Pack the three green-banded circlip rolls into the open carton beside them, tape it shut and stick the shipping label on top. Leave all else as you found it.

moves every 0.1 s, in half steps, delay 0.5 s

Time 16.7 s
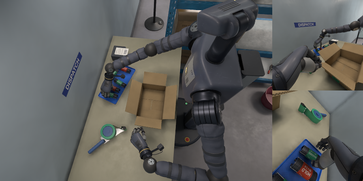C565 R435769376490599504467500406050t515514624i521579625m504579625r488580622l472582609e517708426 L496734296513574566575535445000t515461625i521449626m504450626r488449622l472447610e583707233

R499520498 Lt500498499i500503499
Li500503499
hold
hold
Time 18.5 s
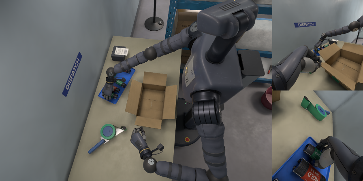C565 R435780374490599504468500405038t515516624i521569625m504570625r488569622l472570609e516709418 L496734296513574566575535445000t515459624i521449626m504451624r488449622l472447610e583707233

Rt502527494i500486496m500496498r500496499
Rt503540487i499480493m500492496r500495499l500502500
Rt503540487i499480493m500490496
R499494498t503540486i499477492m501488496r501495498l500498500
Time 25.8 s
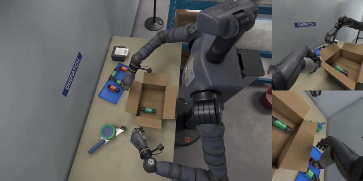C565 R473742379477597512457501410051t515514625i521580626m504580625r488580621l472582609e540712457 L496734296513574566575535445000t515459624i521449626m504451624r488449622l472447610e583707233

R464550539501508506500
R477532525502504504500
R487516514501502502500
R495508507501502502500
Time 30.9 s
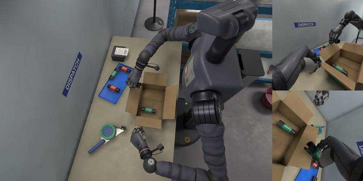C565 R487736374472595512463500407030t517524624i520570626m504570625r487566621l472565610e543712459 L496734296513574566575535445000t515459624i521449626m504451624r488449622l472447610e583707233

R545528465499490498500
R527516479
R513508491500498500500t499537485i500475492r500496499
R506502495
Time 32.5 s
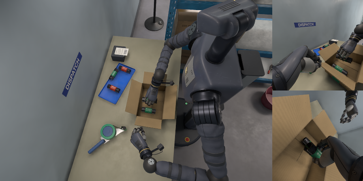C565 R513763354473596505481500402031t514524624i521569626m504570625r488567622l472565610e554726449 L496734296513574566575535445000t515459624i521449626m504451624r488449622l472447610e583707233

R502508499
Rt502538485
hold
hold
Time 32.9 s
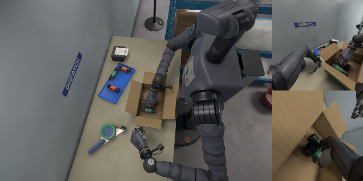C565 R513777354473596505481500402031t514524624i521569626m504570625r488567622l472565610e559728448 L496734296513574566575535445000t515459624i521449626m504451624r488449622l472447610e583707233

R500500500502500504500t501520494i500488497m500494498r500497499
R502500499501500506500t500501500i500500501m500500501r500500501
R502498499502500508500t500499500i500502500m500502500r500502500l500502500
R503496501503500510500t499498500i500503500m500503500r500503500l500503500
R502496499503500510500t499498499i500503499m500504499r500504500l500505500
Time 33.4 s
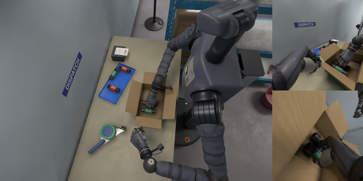C565 R513779354473596505481500402031t514524624i521569626m504570625r488567621l472565610e560728448 L496734296513574566575535445000t515459624i521449626m504451624r488449622l472447610e583707233

R503496501501500506500t500492499i500506499m500507499r500508500l500511500
R500484500499500498500t500491500i500507500m500508500r500510500l500513500
R498464501499500489500t501494500i500505500m500508500l501511500
R496438502497500486500t500499501m500503501
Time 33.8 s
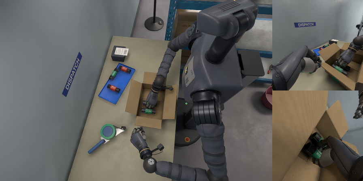C565 R513779354469595506481500402034t515522625i521571627m504571626r488568622l472565610e561729448 L496734296513574566575535445000t515459624i521449626m504451624r488449622l472447610e583707233

R496418502498500488500m500499500
R494406505499504494500t500501500
R488404511501510497500
R473424525502520499500m500499500
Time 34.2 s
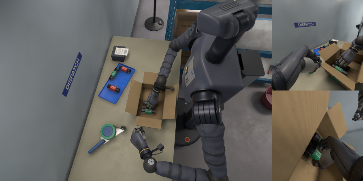C565 R513777354465594507481500402048t514515624i521577626m504578625r488576622l472576610e563729448 L496734296513574566575535445000t515459624i521449626m504451624r488449622l472447610e583707233

R457450538501530502500
R450468546501536502500
R450476546503536501500
R452480546503536501500
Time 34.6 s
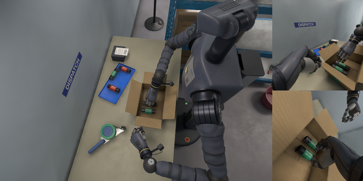C565 R512761354473596505480500402051t515514625i521579626m504580625r488580622l473582610e555726449 L496734296513574566575535445000t515459624i521449626m504451624r488449622l472447610e583707233

R451480544503536501500
R449480545503536501500
R449478545501538502500
R450480546501538502500
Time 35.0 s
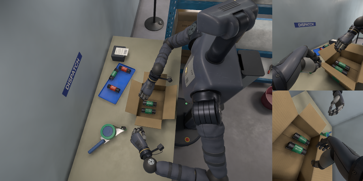C565 R504748362474596511460500408050t515514624i521579626m504579625r488580622l473582610e552724450 L496734296513574566575535445000t515459624i521449626m504451624r488449622l472447610e583707233

R450482546503536501500
R449488545503536501500
R449494545503536501500
R449502545503536501500e484494495
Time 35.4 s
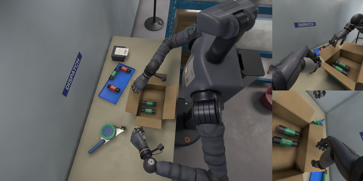C565 R493744372478596520437502422050t515514624i521579626m504579625r488580622l473582610e550724450 L496734296513574566575535445000t515459624i521449626m504451624r488449622l472447610e583707233

R450510546501536502500
R450520546501536502500
R452530546503536501500
R450536546503536501500
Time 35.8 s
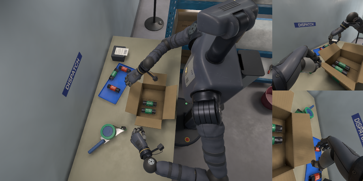C565 R483740383485595526418502443050t515514624i521579626m504579625r488580622l473582610e547723448 L496734296513574566575535445000t515459624i521449626m504451624r488449622l472447610e583707233

R450538546503536501500
R450540546501536502500
R449540545502536504500
R450540546504536503500
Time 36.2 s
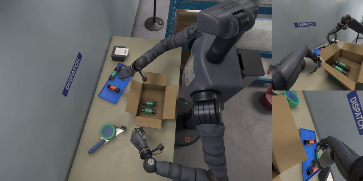C565 R472742393492595530405502468050t515514624i521579626m504579625r488580622l473582610e545723446 L496734296513574566575535445000t515459624i521449626m504451624r488449622l472447610e583707233

R450540546503536501500
R450540546501536502500
R450540546501534502500
R452540546503534501500
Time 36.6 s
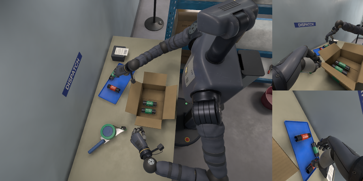C565 R461750403501595532400502495050t515514624i521579626m504579625r488580622l473582610e542724442 L496734296513574566575535445000t515459624i521449626m504451624r488449622l472447610e583707233

R452536543503532501500
R463528533501526502500
R475518522501518502500
R487510514501510502500
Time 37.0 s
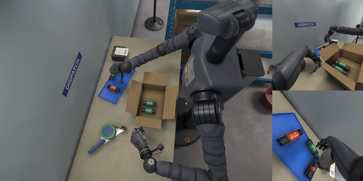C565 R450759414509594532403501523050t515514624i521579626m504579625r488580622l473582610e537723435 L496734296513574566575535445000t515459624i521449626m504451624r488449622l472447610e583707233

R494504505
hold
hold
R498512496501498502500
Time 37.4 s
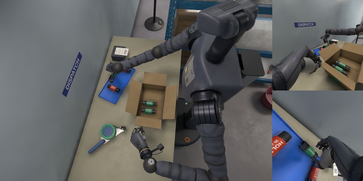C565 R440767422517594530411501545050t515514624i521579626m504579625r488580622l473582610e529720428 L496734296513574566575535445000t515459624i521449626m504451624r488449622l472447610e583707233

R496526493500494500500
R497536495
R499536498
R502532499
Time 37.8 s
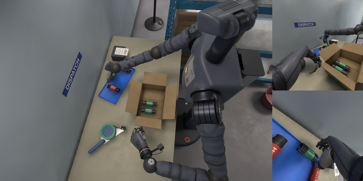C565 R438769424517594530413500549050t515514624i521579626m504579625r488580622l473582610e527719427 L496734296513574566575535445000t515459624i521449626m504451624r488449622l472447610e583707233

R502526499
R500516500
R500508500
hold
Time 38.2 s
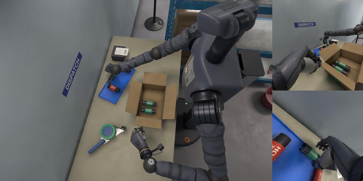C565 R438774423517594530412500547050t515514624i521579626m504579625r488580622l473582610e527719425 L496734296513574566575535445000t515459624i521449626m504451624r488449622l472447610e583707233

hold
hold
Rt500505500i500495500m500495500r500495500l500497500
hold
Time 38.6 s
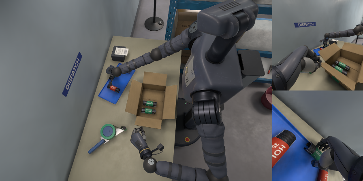C565 R438779423517594530412501547050t515514624i521579626m504579625r488580622l473582610e527719424 L496734296513574566575535445000t515459624i521449626m504451624r488449622l472447610e583707233

Rt500505500i500494500m500495500r500495500
Rt500504500i500497500m500495500r500495500l500497500
Rt500504500i500499500m500495500r500495500
R500500500t500504500m500499500r500495500l500497500
Rt500504500m500501500r500495500l500497500
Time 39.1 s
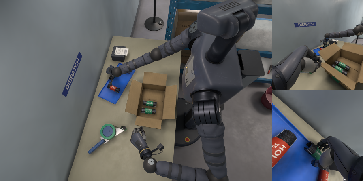C565 R438780423516594530412500547045t515516624i521577626m504577625r488577622l473580610e527719423 L496734296513574566575535445000t515459624i521449626m504451624r488449622l472447610e583707233

Rt501500500i500497500m500499500l500495500
Rt501514497i500490498m500494499l500493500
Rt502528491i499482496m500490497r500496499
Rt504537485i499479494m500489496r500494498
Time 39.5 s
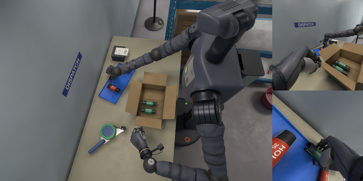C565 R438780423516594530412500547037t515521624i521575626m504572626r488571622l473577610e527719423 L496734296513574566575535445000t515459624i521449626m504451624r488449622l472447610e583707233

Rm501488496
R500492500t504536486i500479494m501486496l500498500
R500480500e498496513
R498468501
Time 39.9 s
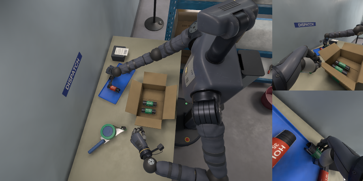C565 R438780423516594530412500547033t515524624i521572625m504571626r488568622l473570610e527719423 L496734296513574566575535445000t515459624i521449626m504451624r488449622l472447610e583707233

R499464503t501536485
R502468499
R501480497 Lt500497499
hold
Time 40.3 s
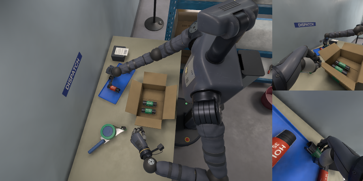C565 R438779423516594530412501547030t517525624i521571625m504571626r487566621l473568610e527719424 L496734296513574566575535445000t515459624i521449626m504451624r488449622l472447610e583707233

hold
R504476498500498500500
R511454494502494499500
R527444482501482497500
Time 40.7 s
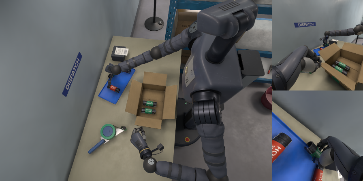C565 R438772423516594530412500547030t517525624i522571625m504571626r487565621l473567610e527719426 L496734296513574566575535445000t515459624i521449626m504451624r488449622l472447610e583707233

R542444469500472496500
R551442464502466495500
R555442462502464495500t500536485m500486495
R555442462501464493500
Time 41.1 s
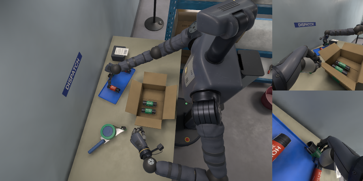C565 R438769423516594530411500546030t517526624i522571625m504571626r487565621l473567610e527719427 L496734296513574566575535445000t515459624i521449626m504451624r488449622l472447610e583707233

R555442462501464493500 Lt501496499
R555444462501464493500e511492530
R555444462501464493500
R552442462501464493500
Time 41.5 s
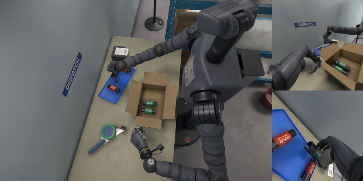C565 R447757416512593534403503526030t517526624i522571625m504571626r487565621l473567610e533721434 L496734296513574566575535445000t515459624i521449626m504451624r488449622l472447610e583707233

R552442462501464493500
R553446463501464493500t499536485m501486494r501496499
R555456462501464493500
R555472462501464493500
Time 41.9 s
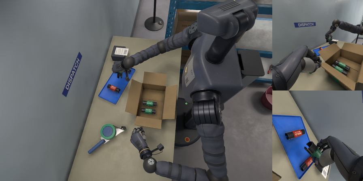C565 R459745408506592538400507499030t516526624i522571625m504571626r487565621l473567610e538721441 L496734296513574566575535445000t515459624i521449626m504451624r488449622l472447610e583707233

R553486463501464493500
R553502463501464493500
R553514463501464493500
R553522463501466493500
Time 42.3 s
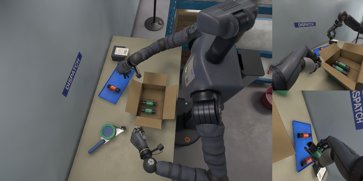C565 R471734400500592539405512472030t515525624i522571625m504571626r487566621l473567610e539720445 L496734296513574566575535445000t515459624i521449626m504451624r488449622l472447610e583707233

R555526462501466493500
R555528462502464495500
R553528463502464495500
R553526463501464493500
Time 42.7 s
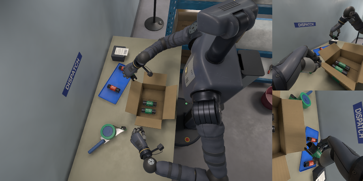C565 R482732392493592539417517447030t514526624i522571625m505571626r487566621l473567610e541720447 L496734296513574566575535445000t515459624i521449626m504451624r488449622l472447610e583707233

R554528465501464493500
R554528465499464494500
R554526465499466494500t502535485m500485494
R553526463501466493500
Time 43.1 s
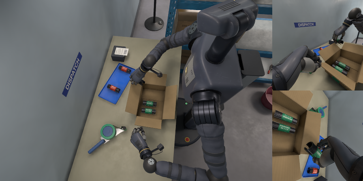C565 R494739384487592538435521427030t514526624i522571625m505571626r487566621l473567610e545722448 L496734296513574566575535445000t515459624i521449626m504451624r488449622l472447610e583707233

R548524466502468495500
R538518473500474496500 Lt500497499
R527512482500482496500
R515506490499490498500
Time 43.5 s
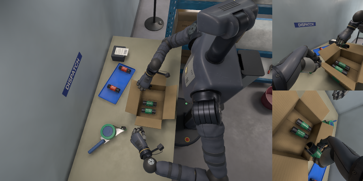C565 R505745376482592534458524412030t514526624i522571625m505571626r487567621l473567610e549723449 L496734296513574566575535445000t515459624i521449626m504451624r488449622l472447610e583707233

R507502496
hold
hold
hold
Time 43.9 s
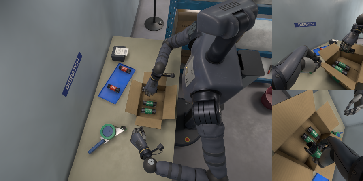C565 R515750370478593530479526406030t515526624i522571625m504571626r487566621l473567610e551724449 L496734296513574566575535445000t515459624i521449626m504451624r488449622l472447610e583707233

R500518500 Lt501496499
R501542497
R501566497
R499580498
R502582499
